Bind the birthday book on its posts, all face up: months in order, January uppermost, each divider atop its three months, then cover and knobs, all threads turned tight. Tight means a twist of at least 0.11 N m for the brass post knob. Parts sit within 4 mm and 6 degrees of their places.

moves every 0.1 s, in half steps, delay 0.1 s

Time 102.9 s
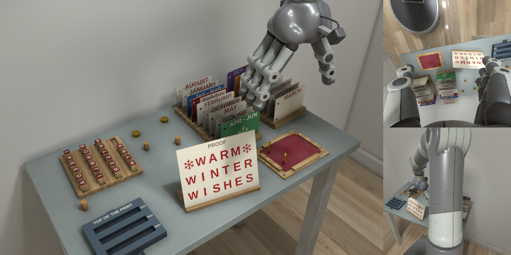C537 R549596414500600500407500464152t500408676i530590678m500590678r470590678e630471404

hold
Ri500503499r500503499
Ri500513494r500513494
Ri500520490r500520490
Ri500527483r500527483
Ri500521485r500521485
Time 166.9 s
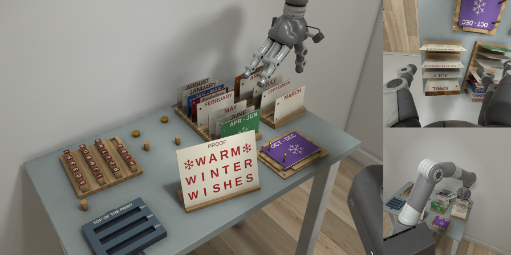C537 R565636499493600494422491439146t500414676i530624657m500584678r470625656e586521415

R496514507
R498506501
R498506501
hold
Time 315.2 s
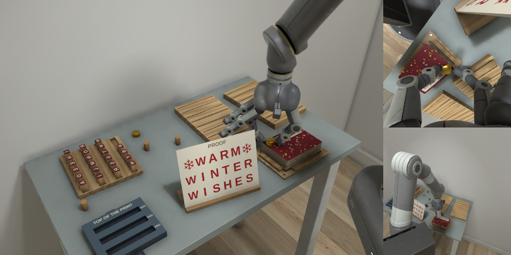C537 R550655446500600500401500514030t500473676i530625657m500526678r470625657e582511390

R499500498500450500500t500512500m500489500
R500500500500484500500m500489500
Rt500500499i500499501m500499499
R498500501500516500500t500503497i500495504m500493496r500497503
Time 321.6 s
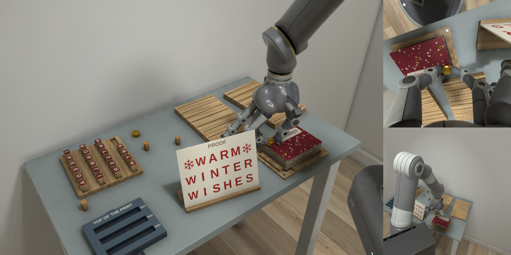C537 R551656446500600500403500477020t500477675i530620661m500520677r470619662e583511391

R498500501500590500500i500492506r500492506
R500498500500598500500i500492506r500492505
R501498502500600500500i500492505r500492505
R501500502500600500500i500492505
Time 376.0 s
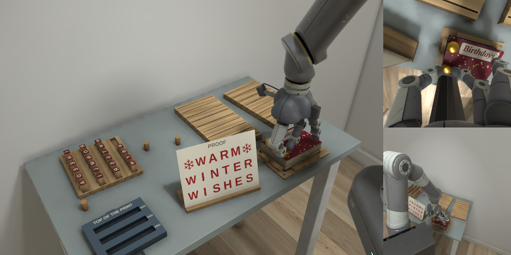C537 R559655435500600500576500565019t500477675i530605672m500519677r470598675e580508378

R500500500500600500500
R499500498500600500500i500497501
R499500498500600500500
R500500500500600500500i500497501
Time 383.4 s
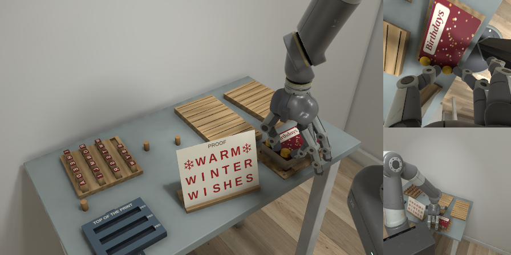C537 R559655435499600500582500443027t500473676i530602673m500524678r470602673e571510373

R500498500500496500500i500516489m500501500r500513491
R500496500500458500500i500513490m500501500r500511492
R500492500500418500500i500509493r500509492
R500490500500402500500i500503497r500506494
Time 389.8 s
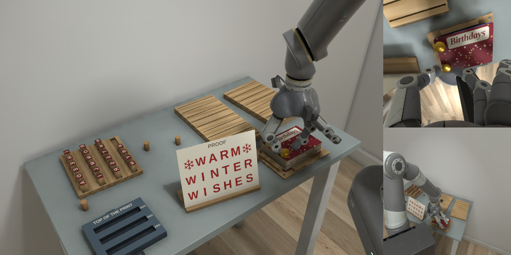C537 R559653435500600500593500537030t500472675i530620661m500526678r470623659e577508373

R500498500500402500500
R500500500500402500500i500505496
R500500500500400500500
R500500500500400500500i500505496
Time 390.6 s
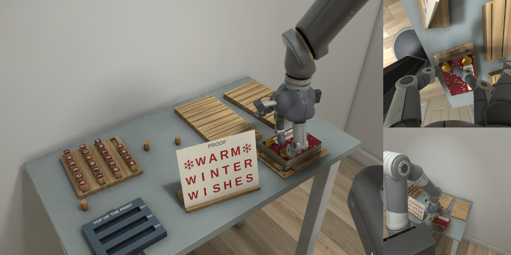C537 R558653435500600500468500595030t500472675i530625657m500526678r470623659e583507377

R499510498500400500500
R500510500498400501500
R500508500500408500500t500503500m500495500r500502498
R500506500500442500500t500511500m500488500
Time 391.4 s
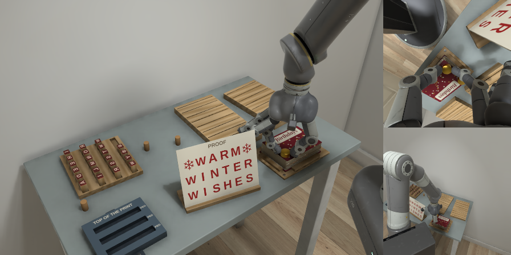C537 R558655435500600500405500531022t500475676i530625657m500521679r470622660e583508380

R501500502500580500500t500510496i500492507m500485493r500493505
R500498500500596500500t500511497i500492507m500485495r500494504
R500498500500600500500i500492506r500496503
R500498500500600500500i500492506
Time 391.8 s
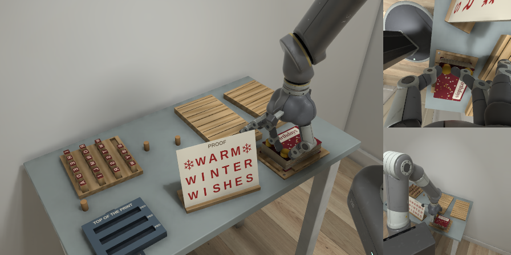C537 R558656435500600500438500579020t500476675i530616665m500519677r470608670e581508379

R500500500500600500500i500493505m500485494r500501499
R501500502500598500500
R500500500502600499500
R500500500502600499500
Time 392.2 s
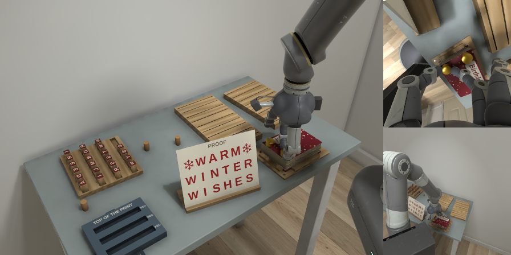C537 R559656435500600499510501600020t500476675i530608670m500519677r470605672e579509378

R502500499500600500500e479504487
R502500499500600500500
R500500500500600500500
R500500500500598500500
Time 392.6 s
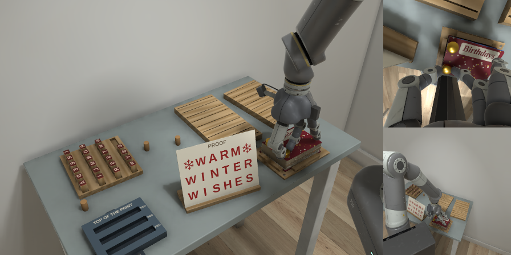C537 R559656435500600500576500564020t500476675i530608671m500519677r470603673e575509375

R500500500500598500500
R499500498502600499500
R499500498502600499500
R500500500500600500500
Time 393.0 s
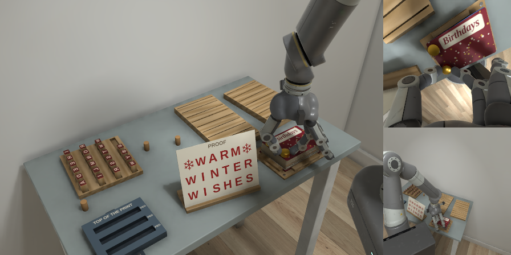C537 R559656435500600500600500494020t500476675i530608671m500519678r470603673e569511372

R500500500500592500500
R500500500500556500500
R500500500500518500500
hold
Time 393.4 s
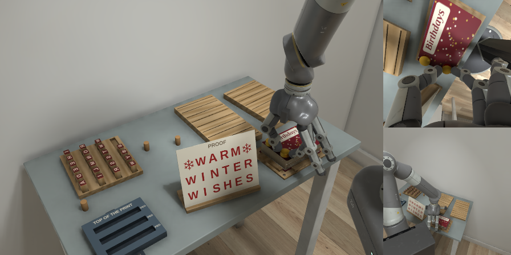C537 R559656435499600500582501443020t500476675i530608671m500519677r470603673e560514367

hold
Rt500508497m500489496r500504498
Rt500503499m500496499r500501499
Rt500499500m500501500r500499500
Rt500498500m500502500r500499501
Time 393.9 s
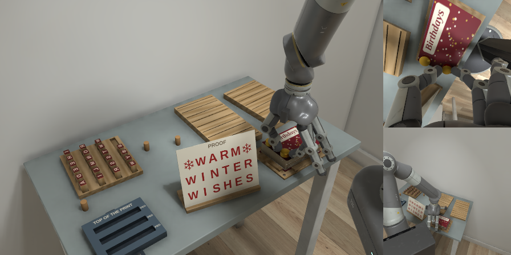C537 R559656435500600500582501443020t500476675i530608671m500520678r470605672e560514367

Rt500497500m500503500
hold
Rt500498500i500502499m500503500r500502499
Rt500499500i500508494r500510493
Ri500512491r500514490
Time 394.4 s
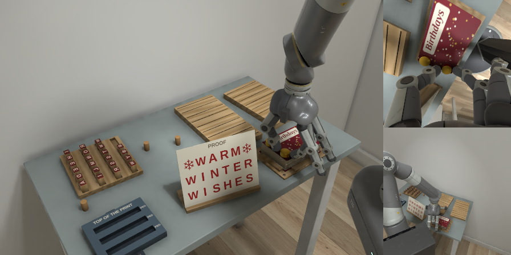C537 R559656435500600500582500443027t500473675i530608670m500523678r470605673e560514367

R500500500500502500500i500510492m500501500r500509493
R500498500500496500500i500507495
R500496500500458500500i500507494r500507494
R500492500500418500500i500506495r500509492
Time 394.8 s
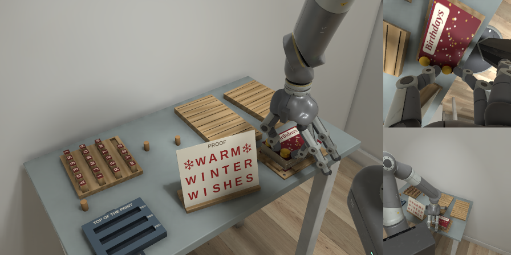C537 R559656435500600500583500444029t500473675i530618663m500525678r470615665e560514367

R502490501500402500500i500505496
R501490502500400500500
R498490501500402500500
R498490501500402500500
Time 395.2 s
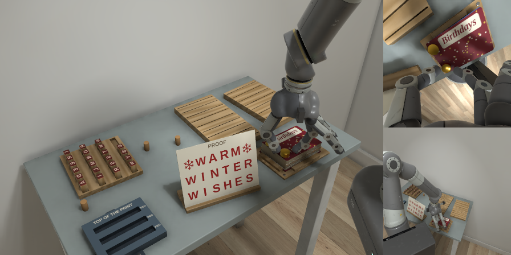C537 R559654435500600500600500510029t500473675i530624658m500525678r470624657e571510371

R500494500500402500500i500502498r500501500
R500498500500402500500
R500500500500402500500
R500500500500402500500
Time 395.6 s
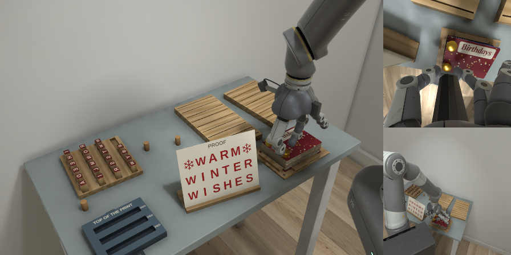C537 R559652435500600500566500575029t500473676i530623659m500525678r470625656e579508374

R498500501500400500500
R498500501500400500500
R500504500500402500500
R500508500500402500500
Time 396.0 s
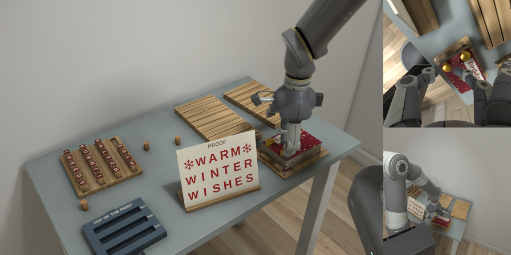C537 R558652435500600500495500600029t500473676i530623659m500525678r470625657e582508376

R499510498500402500500
R499510498500402500500
R500510500500400500500
R500508500500406500500t500503500i500502498m500496500
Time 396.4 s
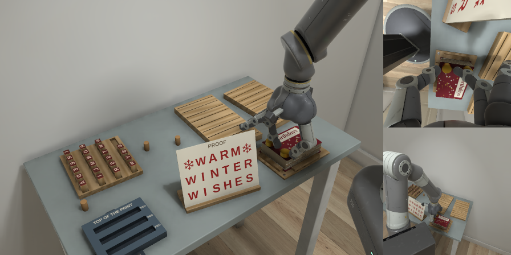C537 R558654435500600500428500569029t500473676i530623659m500525678r470625657e582508378

R500504500500442500500t500511500m500488500
R500502500500478500500m500489500
R500500500t500501500i500502498m500497499r500499501
R500500500500510500500t500504497i500499500m500491495r500496503
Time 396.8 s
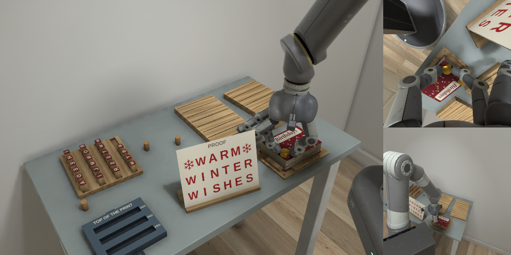C537 R558656435500600500404500530020t500477676i530622659m500520679r470625657e582508379

R500502500500546500500t500509495i500495504m500485492r500492507
R500502500500580500500i500493506m500485493r500493506
R501500502500594500500t500511496i500494504m500483494r500492506
R501498502500598500500i500495503r500492506
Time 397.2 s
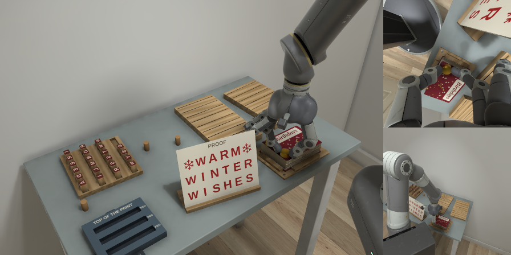C537 R558656435500600500419500558019t500477675i530614666m500519677r470619662e581508379

R500498500500600500500i500496503r500492506
R500500500500600500500i500492505m500484494r500492505
R502500499500600500500e478502490
R502500499500600500500i500497501r500497502
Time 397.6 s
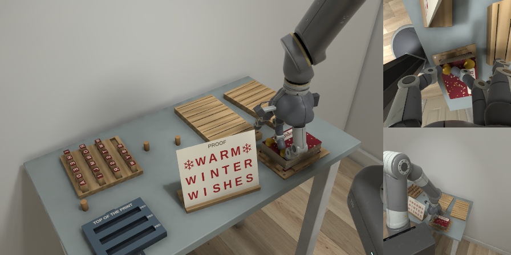C537 R558656435500600500481500598019t500477675i530608670m500519678r470609670e579509378

R500500500500600500500i500498501r500495503
R502500499500600500500i500496502
R502500499500600500500i500495503r500498501
R502500499500600500500r500499500
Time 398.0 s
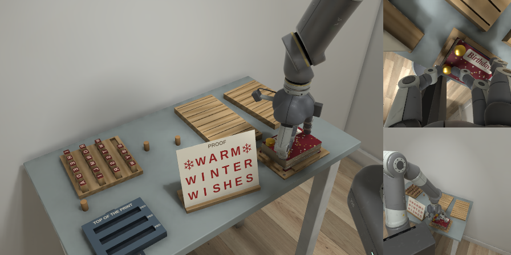C537 R559656435500600500555500584019t500477675i530603673m500519678r470603673e573509375

R499500498500600500500
R499500498500600500500r500498501
R502500499500598500500r500496502
R499500498500598500500
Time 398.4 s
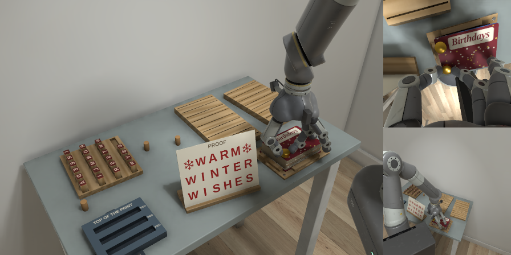C537 R559656435500600500598500522019t500477675i530599675m500519678r470601674e567511371

R499500498499600498500
R499500498499592498500
R500500500500556500500r500498501
R500500500501518502500
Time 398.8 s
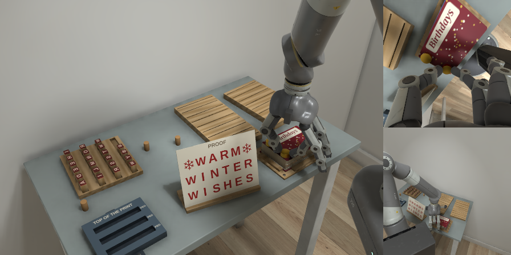C537 R559656435500600500587500450019t500477675i530599675m500519678r470598675e555517365

R500500500500502500500
hold
hold
Rt500508498m500488496
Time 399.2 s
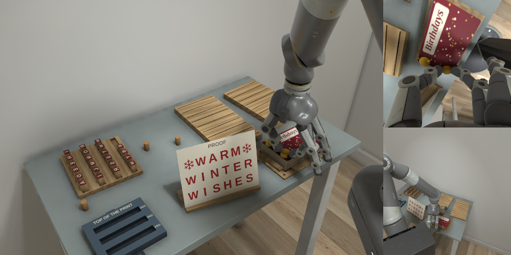C537 R559656435500600500582500443019t500477675i530599675m500519678r470597676e553517364

Rt500503499m500496499
Rt500499500m500501500
Rt500498500m500502500
Rt500497500m500503500
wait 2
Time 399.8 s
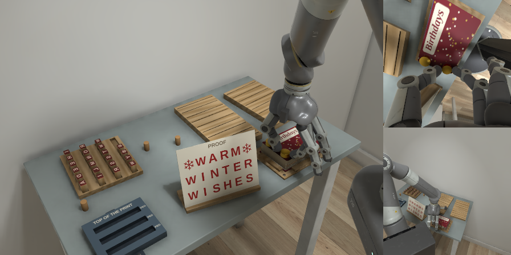C537 R559656435500600500582500443025t500474675i530599675m500523678r470597676e553517364

Ri500512492m500502500r500514492
Rt500499500i500519488m500502500r500517490
Ri500520487m500502500r500516490
R500498500500496500500i500514490r500514490
R500496500500460500500t500499500r500512491
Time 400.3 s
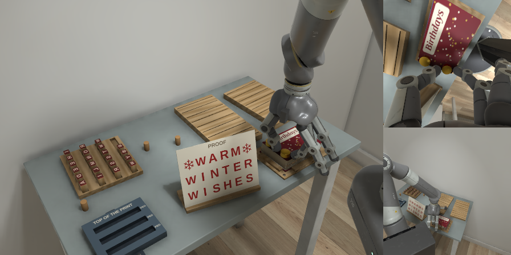C537 R559656435500600500582500443028t500473675i530617664m500525678r470612667e553517364

R501492502500420500500i500504496r500509493
R501490502500402500500i500503497
R501490502500402500500r500502498
R500490500500402500500
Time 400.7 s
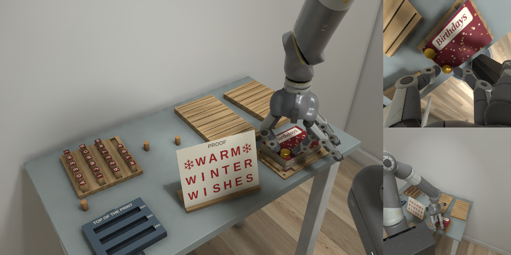C537 R559654435500600500599500490030t500473675i530623658m500525678r470623658e563513368

R500490500500402500500
R500494500500404500500
R499498502500404500500
R498500501498402501500
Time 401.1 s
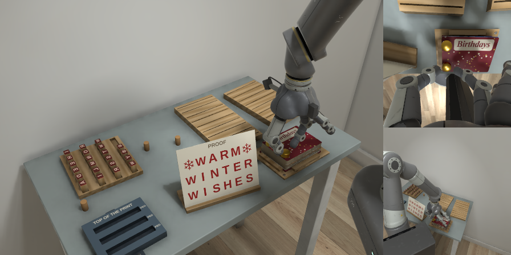C537 R559653435500600500580500561030t500472675i530624657m500525678r470624657e574509372

R500500500498402501500
R500504500500404500500
R500508500500402500500
R499510498500402500500
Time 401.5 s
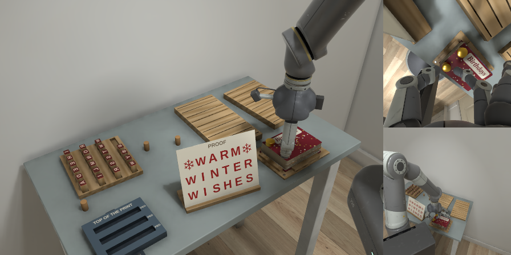C537 R559653435500600500517500599030t500472675i530624657m500525678r470625657e579508375

R499510498500402500500
R500510500500402500500
R498508501500410500500t500503500m500496500
R500504500500442500500t500511500m500488500
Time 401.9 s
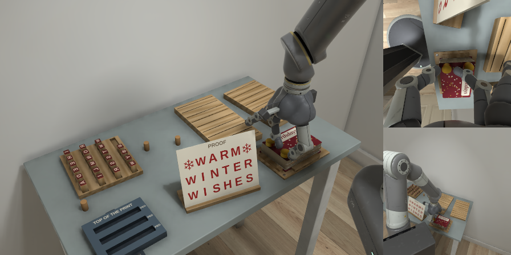C537 R558655435500600500444500583030t500472675i530624657m500525678r470625657e580508378

R500502500500478500500
Rt500500499m500499499
R499500502500510500500t500504497i500496503m500491495r500496503
R501502502500546500500t500511495i500493506m500482491r500493506
